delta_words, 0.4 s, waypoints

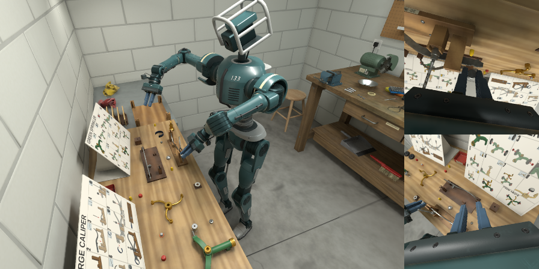R -330 616 1165, -28 72 -63, -91 0 40, 20. L -121 803 930, -72 64 -27, 35 0 -94, 18. Base. Camera 896, -1 58 81, 100 2 0

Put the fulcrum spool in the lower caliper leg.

R right 0 tipaway 0 L down 10 tipaway 0 close 17 B500500500
